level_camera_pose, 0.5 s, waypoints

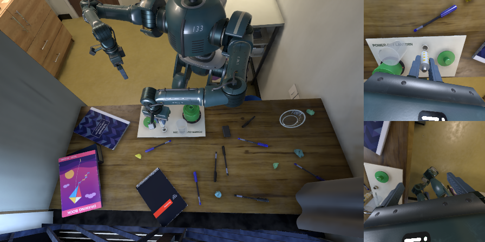R -367 637 627, 0 100 -1, -40 1 92, 110. L -165 719 354, 0 100 0, -96 0 27, 21. Base. Camera 839, -8 90 44, 100 9 0
R408659407500600499460501592110 L459680338500600500404500527021 B500500500

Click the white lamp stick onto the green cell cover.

L478663349501600501404500527000
